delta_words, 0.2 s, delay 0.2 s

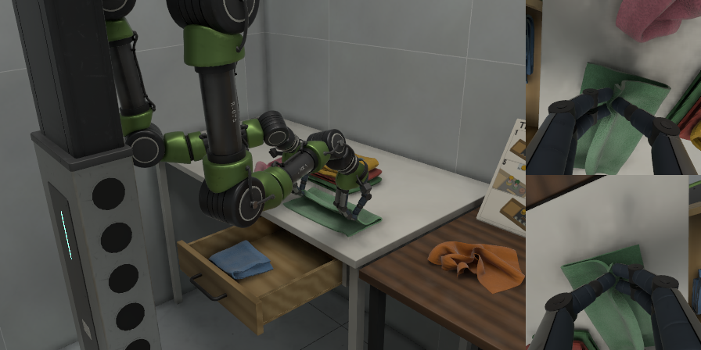R 211 647 1261, 7 99 11, -90 11 -42, 0, tips 0 -6 142, 12 7 144, -12 9 145. L 79 648 1431, 12 99 4, 63 -11 77, 0, tips 0 7 144, 12 -9 146, -12 -9 146. Base. Camera 1479, -2 38 92, 100 5 0

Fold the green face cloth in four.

R left 13 down 22 near 9 tipaway 1 tipright 2t500514493i500488494m500485493 L left 12 down 21 near 10 tipaway 1 tipright 2t500493497i500507497m500507497 B500500500
